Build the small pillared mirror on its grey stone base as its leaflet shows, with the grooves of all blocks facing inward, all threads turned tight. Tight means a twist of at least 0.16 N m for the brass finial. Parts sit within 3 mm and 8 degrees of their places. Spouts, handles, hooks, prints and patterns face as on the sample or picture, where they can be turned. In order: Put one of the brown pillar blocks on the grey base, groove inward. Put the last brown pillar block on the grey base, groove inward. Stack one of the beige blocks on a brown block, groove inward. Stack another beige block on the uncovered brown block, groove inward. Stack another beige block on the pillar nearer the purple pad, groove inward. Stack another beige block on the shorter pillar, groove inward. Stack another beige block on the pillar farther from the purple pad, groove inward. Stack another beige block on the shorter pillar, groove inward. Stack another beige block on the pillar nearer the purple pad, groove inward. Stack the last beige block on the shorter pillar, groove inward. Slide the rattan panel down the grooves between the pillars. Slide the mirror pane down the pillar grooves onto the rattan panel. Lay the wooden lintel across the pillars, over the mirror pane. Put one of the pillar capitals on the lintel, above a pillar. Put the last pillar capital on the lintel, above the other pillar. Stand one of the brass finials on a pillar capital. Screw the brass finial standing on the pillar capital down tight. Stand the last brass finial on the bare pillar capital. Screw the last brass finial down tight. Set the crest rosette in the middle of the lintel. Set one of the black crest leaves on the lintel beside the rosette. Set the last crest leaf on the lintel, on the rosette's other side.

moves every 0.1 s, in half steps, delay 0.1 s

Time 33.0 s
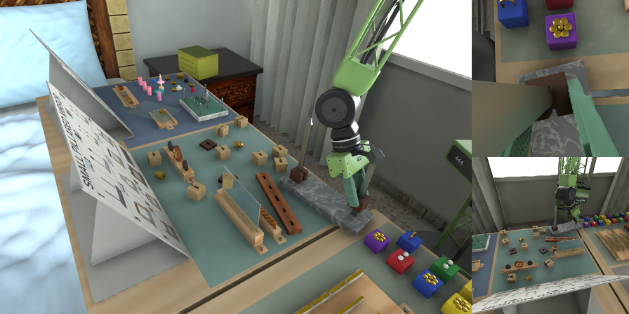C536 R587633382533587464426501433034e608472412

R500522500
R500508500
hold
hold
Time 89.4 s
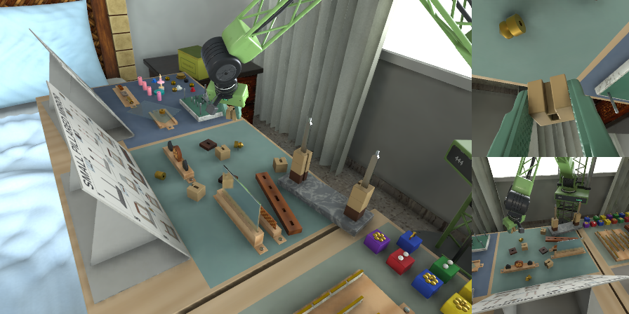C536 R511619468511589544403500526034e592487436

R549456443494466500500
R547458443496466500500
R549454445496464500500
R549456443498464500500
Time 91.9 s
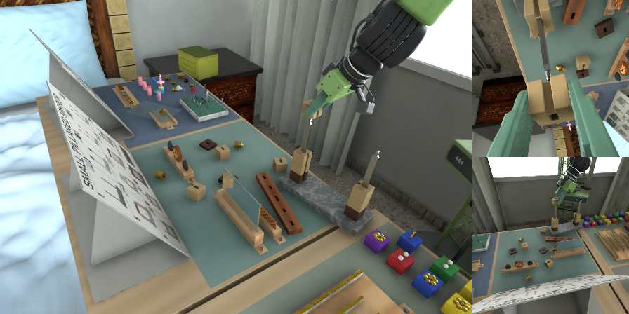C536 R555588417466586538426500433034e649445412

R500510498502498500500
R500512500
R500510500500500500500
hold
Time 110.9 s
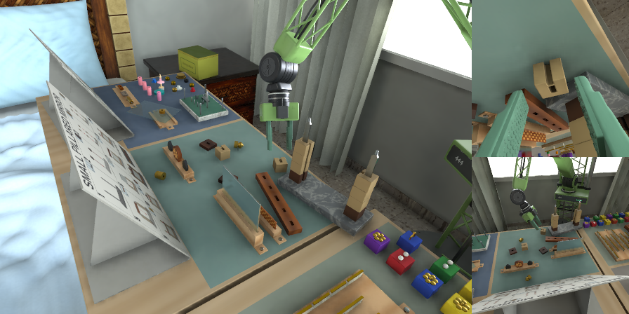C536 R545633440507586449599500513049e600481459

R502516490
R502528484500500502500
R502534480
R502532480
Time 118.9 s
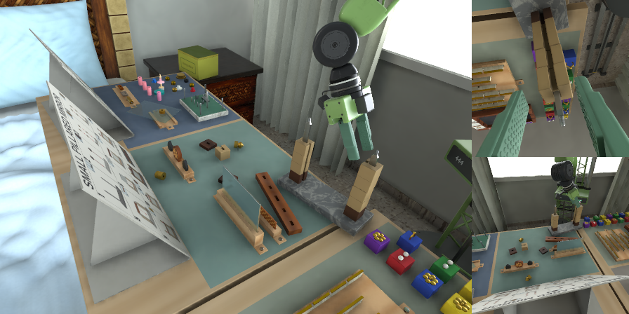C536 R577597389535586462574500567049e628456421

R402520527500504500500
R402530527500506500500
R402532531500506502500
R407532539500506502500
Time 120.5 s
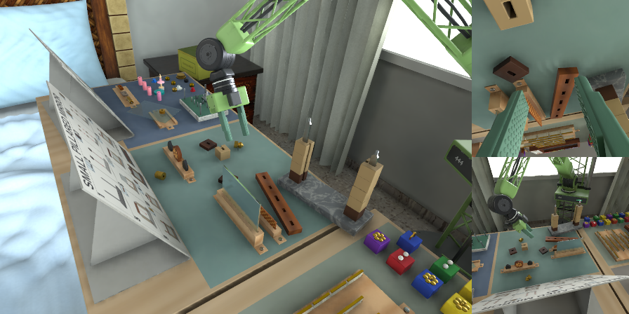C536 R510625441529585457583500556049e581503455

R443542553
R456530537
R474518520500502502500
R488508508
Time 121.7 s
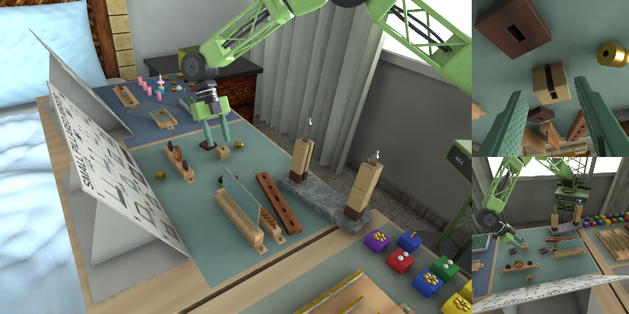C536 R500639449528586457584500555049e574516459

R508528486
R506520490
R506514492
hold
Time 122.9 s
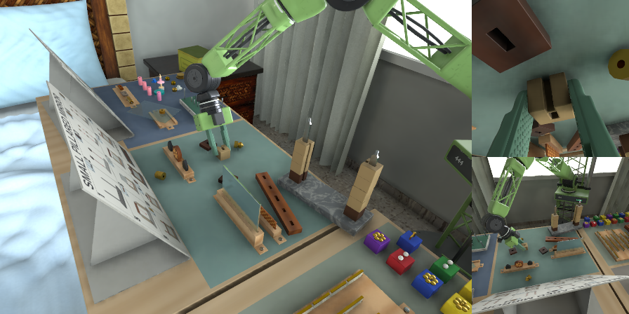C536 R501644446528586457584500555035e573518458

hold
hold
hold
R500486500
R500468500
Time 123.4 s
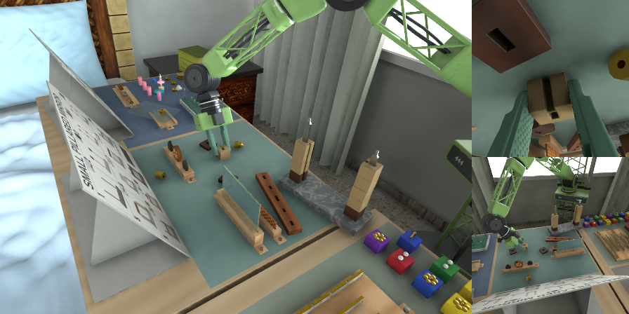C536 R501644446528586457584500555034e573517457

R504446498502504500500
R506434496504510502500
R514434492514526508500
R524446490524542512500
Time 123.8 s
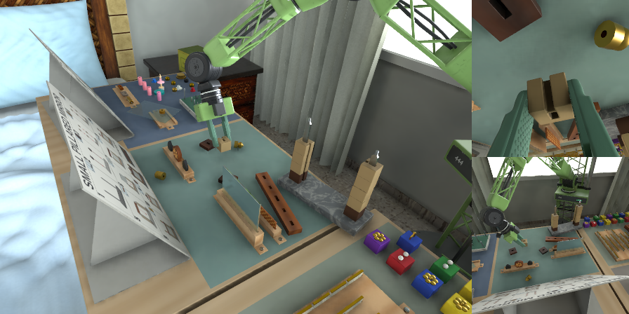C536 R502632446524588458587500549034e580504455

R528456488528550510500
R526464488528552508500
R526468488526554504500
R530466488524552502500
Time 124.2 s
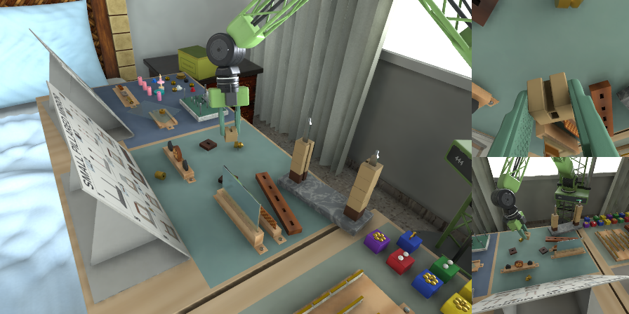C536 R508623443504596472599500513034e594485448

R530470488522550500500
R528472488518550498500
R528472486514550496500
R530472486512550496500
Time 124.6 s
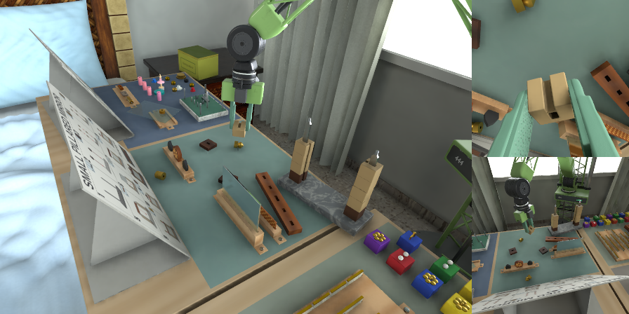C536 R514616440496599487597500474034e603475440

R532472486510550494500
R532472484508552494500
R532470482506556496500
R534466480504558496500
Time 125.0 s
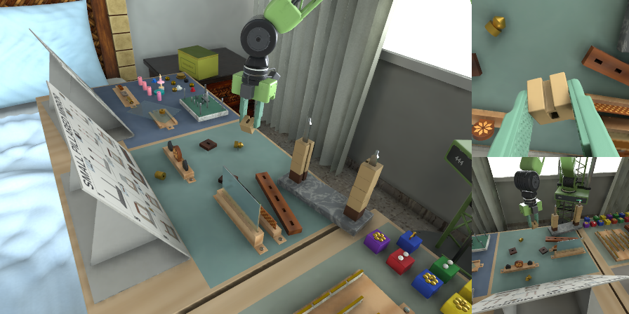C536 R521610437496600495579500439034e611468435

R536468480502560498500
R534468480500562500500
R536466480498562504500
R534468478496560506500
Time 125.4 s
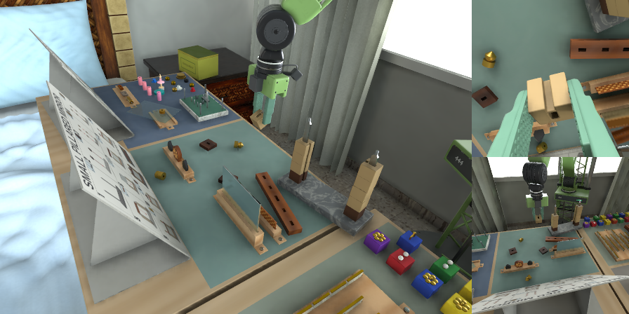C536 R529602432495600498543500410034e620461432

R534470478496558510500
R532470480498558512500
R530472482500554514500
R528476484500548516500
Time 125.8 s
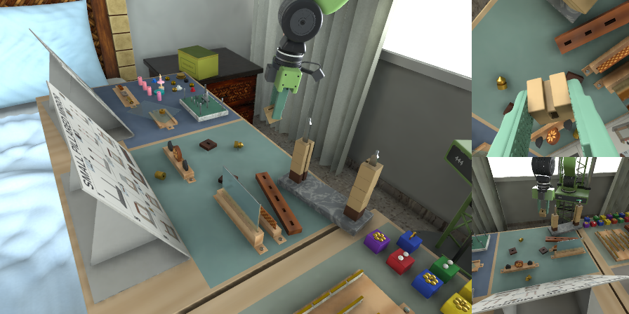C536 R535596428487599500505500400034e628455429

R524480486502542516500
R522482488504538514500
R518486488504534512500
R516486490504530512500
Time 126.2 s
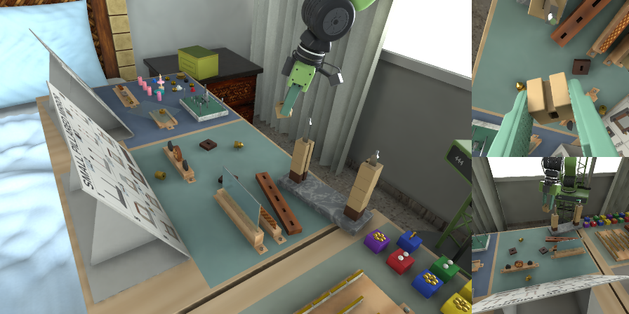C536 R541592424476597508469500405034e640449424

R516488492504528512500
R516490490506526512500
R516490492508526512500
R514490492508526512500
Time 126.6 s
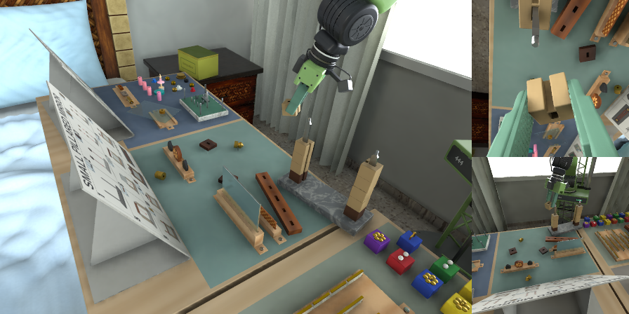C536 R545589422470594518450500413034e645447420

R516492492508526512500
R520492490508526512500
R526490488510526512500
R528490486510524510500
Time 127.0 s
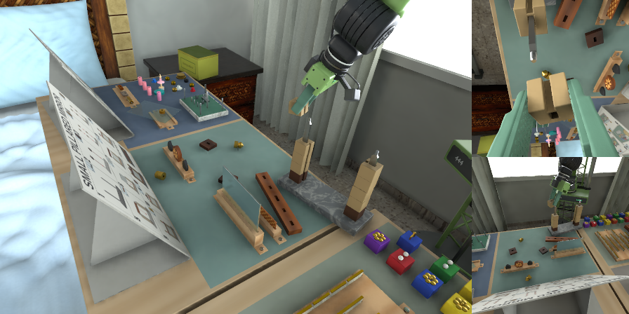C536 R549587420466589530434500425034e648445416

R528494486508516508500
R524498488504510504500
R516500492
hold
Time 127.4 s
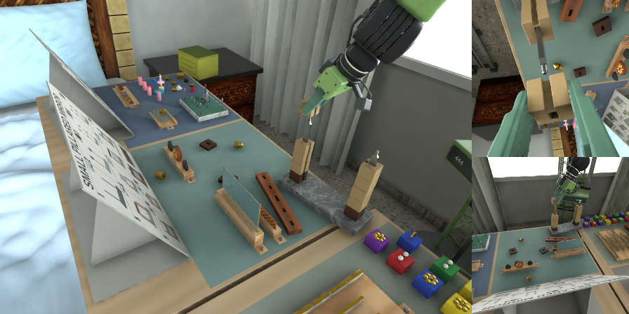C536 R555586417466586538426500433034e650445412

hold
hold
hold
R500504500
R500510500
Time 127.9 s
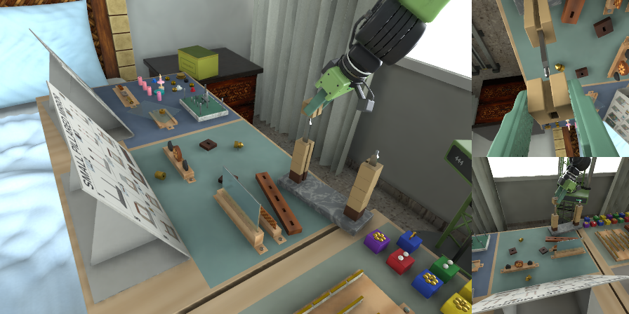C536 R555586417466586538426500433034e650445412

R500512500
R500510500
R500510500
R500512500
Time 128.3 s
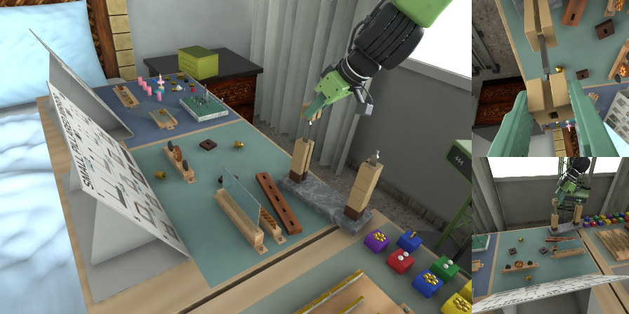C536 R555589417466586538426500433034e648446412

R500508500
hold
hold
R500510500
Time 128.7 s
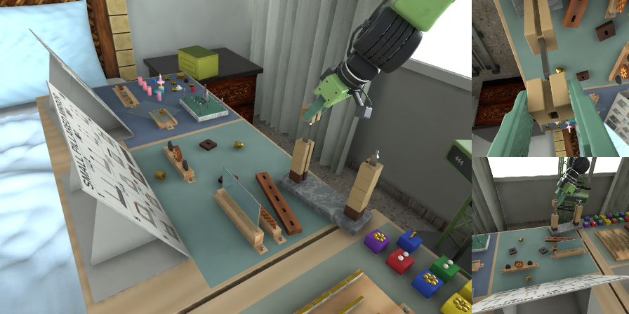C536 R555590417466586538426500433034e648446412

R500522500
R500534500
R500540500
R500550500500500502500
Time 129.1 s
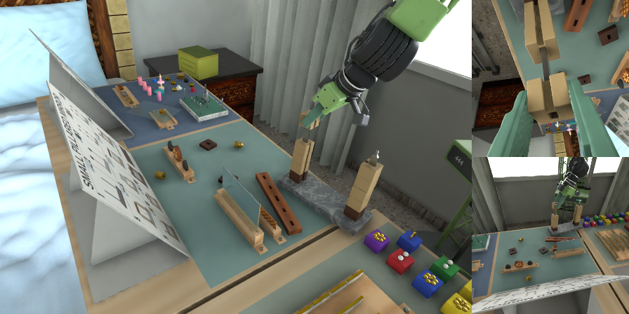C536 R555597417466586538426500433034e642449410

R500558500
R500544500
R500526500
R502510500
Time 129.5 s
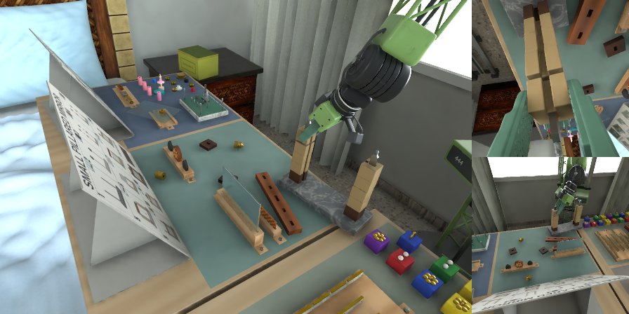C536 R555606417465586538426500433034e635453408

hold
R500500500
hold
R500500500500500500514
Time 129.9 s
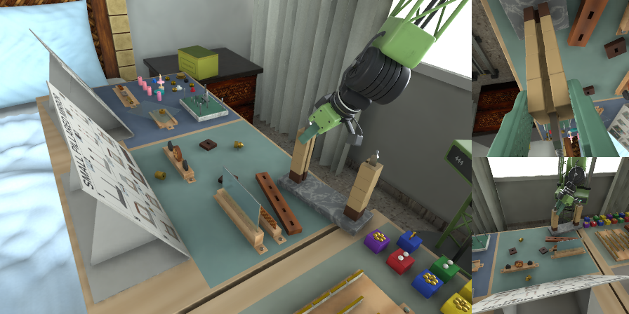C536 R555606417465586538426500433034e635453408

hold
hold
hold
hold
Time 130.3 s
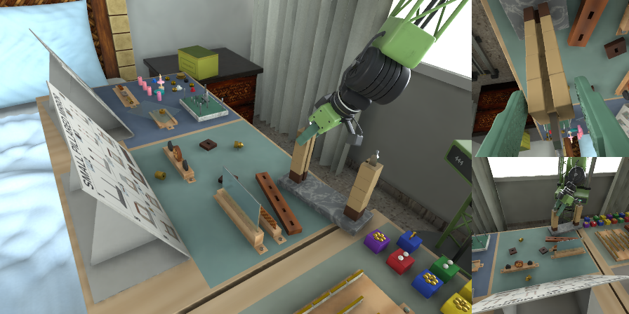C536 R555606417465586538426500433049e635453408

hold
R504488496
R510476490
R516460482
R518456474498500498500
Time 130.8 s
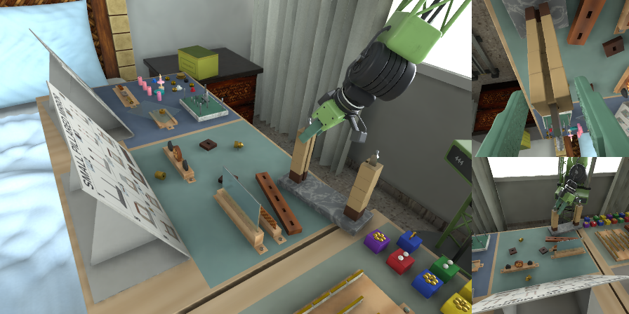C536 R557601415465586538426500433049e640450408

R513472458494502494500
R503496442488504490500
R493522434482504486500
R487534432476504482500
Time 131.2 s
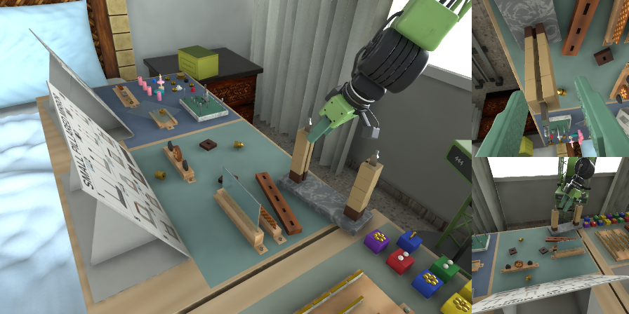C536 R558599404472591531424499434049e642450405

R477544436474506480500
R469548442472506482500
R461548453472506482500
R452548465472506482500
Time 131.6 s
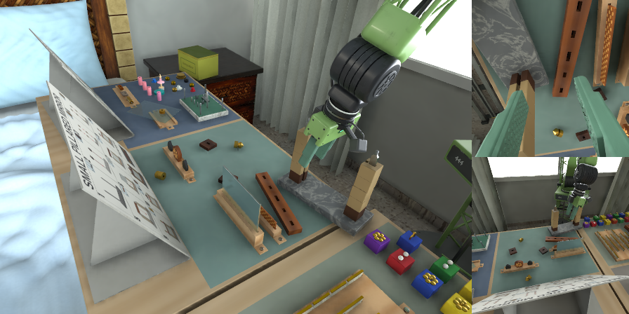C536 R552609391486598513421497438049e630457403

R440548477472506482500
R434546489470506482500
R430544497468506482500
R430544501468504482500
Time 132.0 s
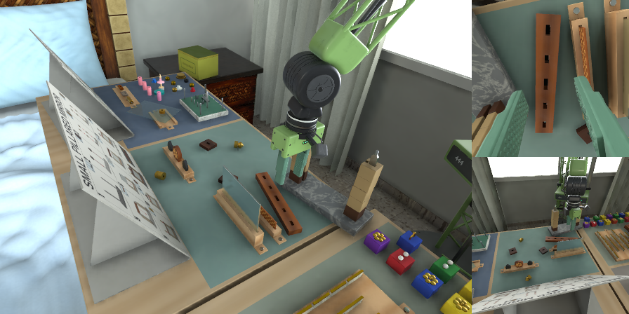C536 R538619387500600492418495443049e612469408

R436548499472504484500
R446552497476504488500
R466544494484504494500
R486532496492502498500
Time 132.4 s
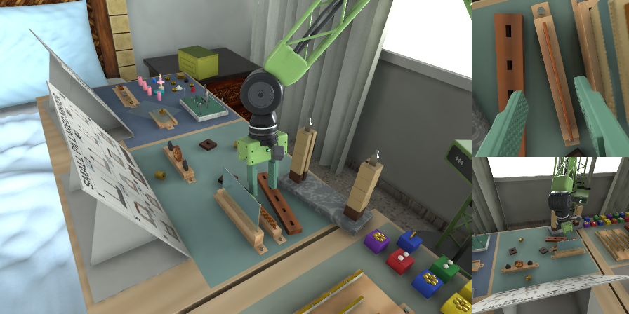C536 R526630387509596474416493446049e597482413

R498516496
hold
hold
hold
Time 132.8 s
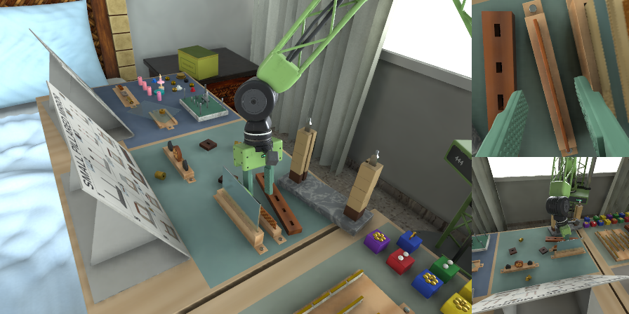C536 R526632386509596473416493446049e596484413

R502512498500500500469
R504524496
R504534492
R502536490
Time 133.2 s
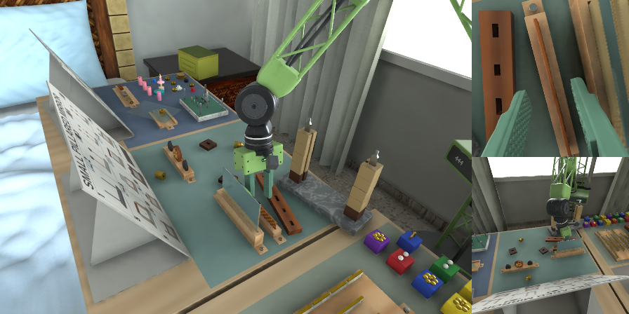C536 R527636385509596473416493447029e594486413

R502530492500500498500
R502520494
R502510498
hold
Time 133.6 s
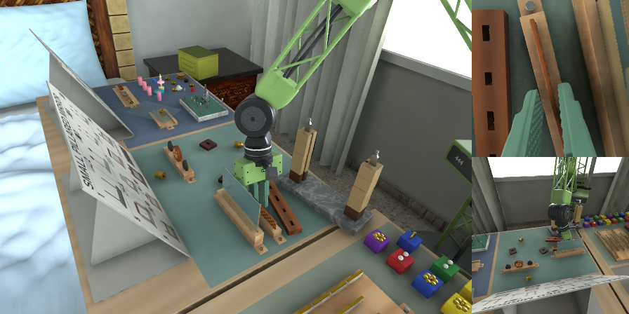C536 R527641384510596473416493447018e591489411

hold
hold
R500500498500500500482
hold
hold
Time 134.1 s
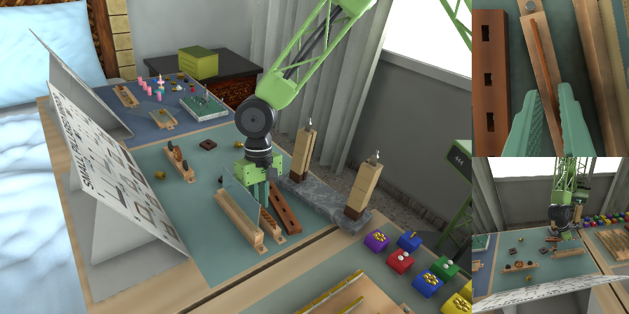C536 R527641384510596473416493447010e591489411

hold
R500500502
hold
hold
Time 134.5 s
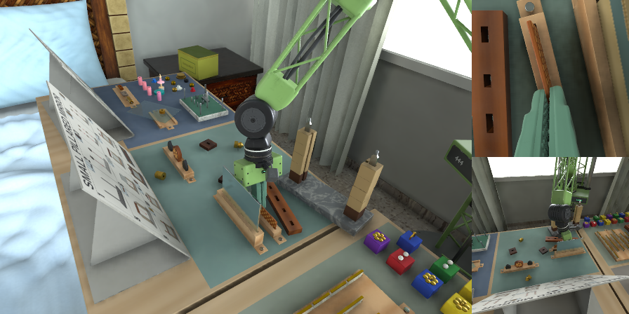C536 R527641384510596473416493446002e591489411

hold
R500488502
R502472502
R512444504
R522426504502498500500
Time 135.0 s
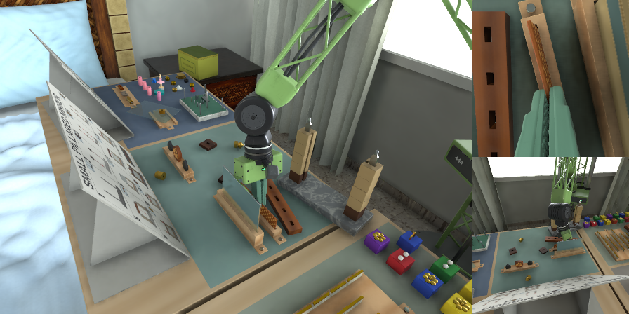C536 R527637384510596473416493447003e595485412

R542416507502494498500
R558418507502492496500
R568422509502492496500
R574424509502490496500
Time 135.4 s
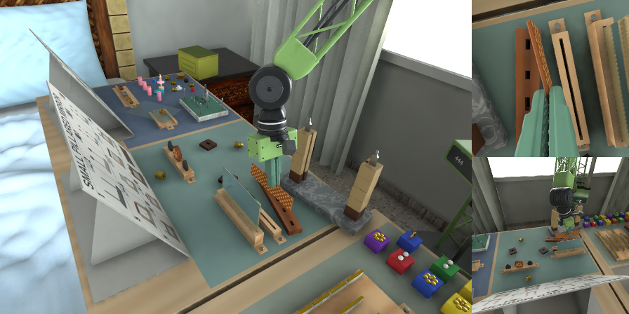C536 R538619385511596475418495443002e609471413

R574428511502490496500
R576428513502490496500
R580434519502490496500
R582440525502492496500
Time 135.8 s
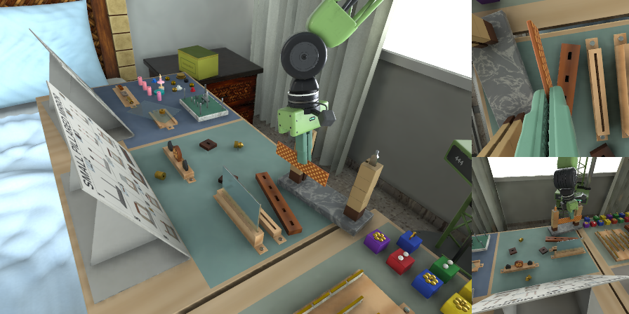C536 R554603388515596477422497437002e626458416

R578454531502492496500
R570470535502494496500
R550486531502496498500
R530496522
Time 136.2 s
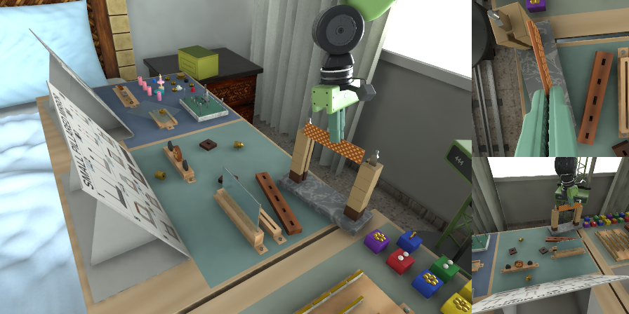C536 R569595394518596479425499433002e637451419

R512500512
R504500504
hold
hold
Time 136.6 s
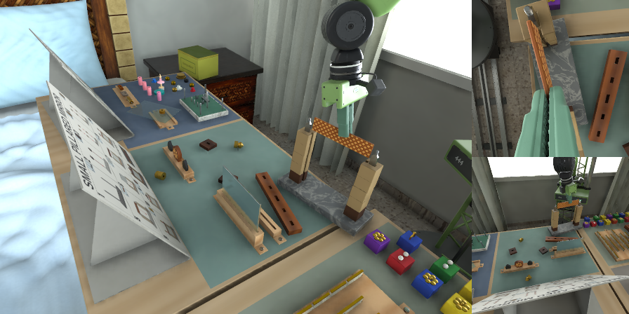C536 R573594397518596480426500433002e640449420

hold
R500506500
R500510502
R498512502
R498510500
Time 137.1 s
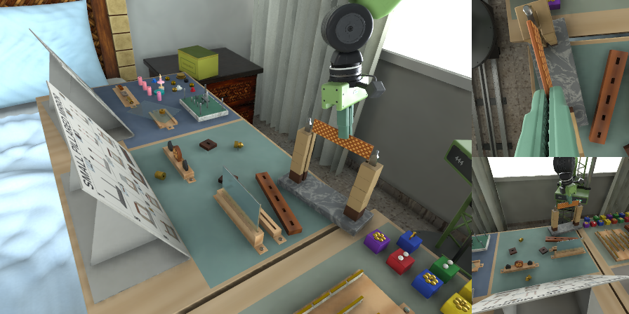C536 R573595397519596480426500433002e639449420

R500510500
R500510500
R500508500
hold
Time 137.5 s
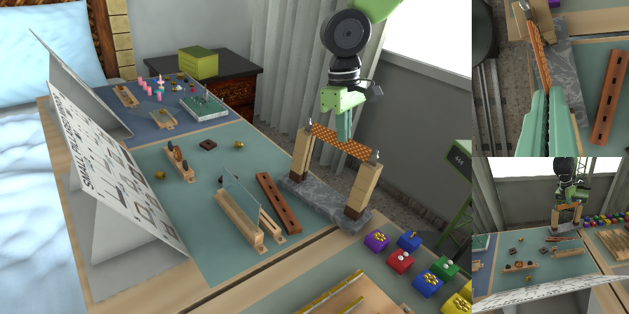C536 R573598397518596480426500433002e637450420

hold
hold
R500514500
R500528500
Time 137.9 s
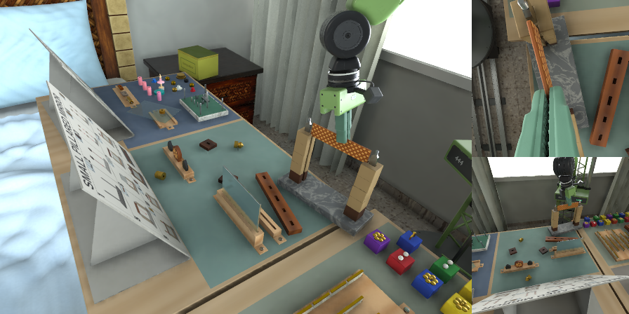C536 R573598397518596480426500433002e637451420

R500544500
R500554500
R498560500
R500562500
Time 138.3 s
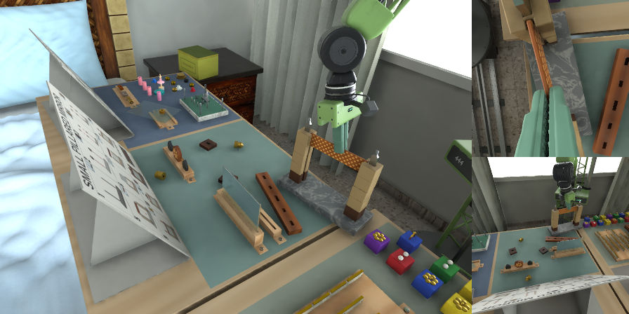C536 R573609397519596480426500433002e628456419

R500562500
R500562500
R500560500
R500560500
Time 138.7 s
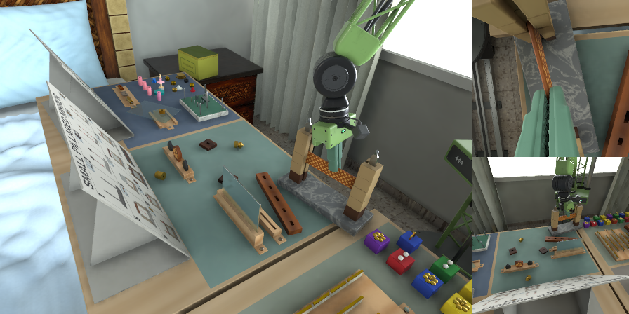C536 R573623397519596480426500433002e618463417

R500558500
R500554500
R500538500
R500524500
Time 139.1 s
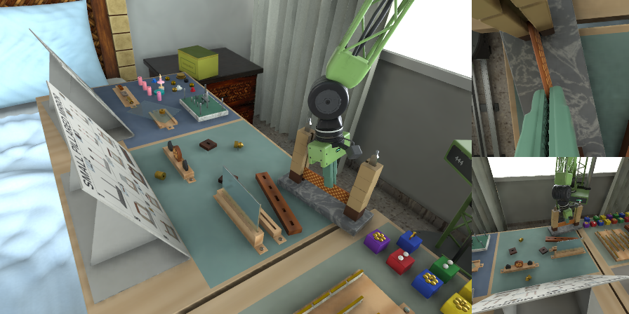C536 R573635397519596480426500433002e610470416

hold
hold
R500502500
hold
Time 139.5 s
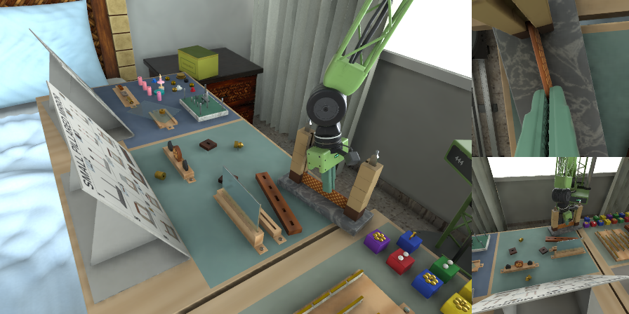C536 R573637397518596480426500433002e609471416

hold
hold
R500502500500500498512
hold
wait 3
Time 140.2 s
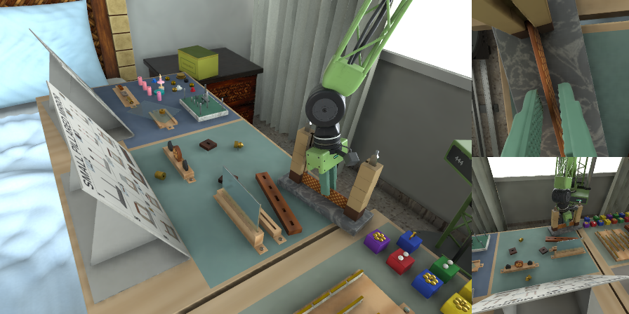C536 R573637397519596480426501433018e609471416

hold
R500486500
R500470500
R500452500
R500442500
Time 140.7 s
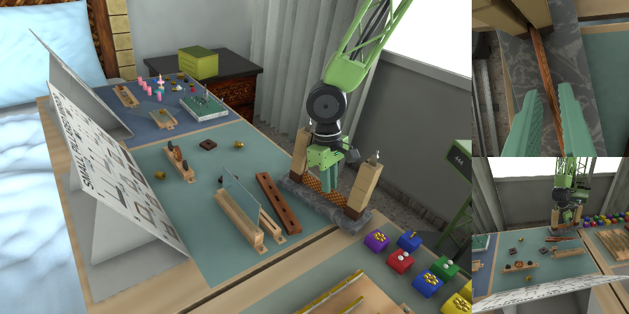C536 R573632397519596480426501433018e613467417

R500434500
R500436500
R502438500
R500436500
